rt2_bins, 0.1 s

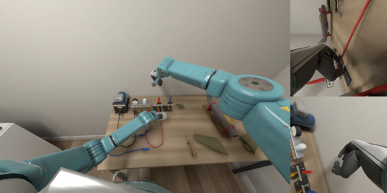R 649 47 252, 27 -21 -94, 73 68 6, 8, tips 18 31 106, 18 63 108, 6 44 74. L 549 0 41, 68 14 -72, -25 97 -5, 0, tips 18 -36 107, 19 -54 109, 7 -45 65. Base. Head 12 44. Camera 114 17 640, 70 15 -70, 21 -98 0

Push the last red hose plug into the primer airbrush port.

0 128 128 128 128 128 128 236 128 128 128 128 128 128 128 128 128 130 129 128 128 128 128 255 128 128 128 128 128 128 128 128 128 128 128 128 128 128
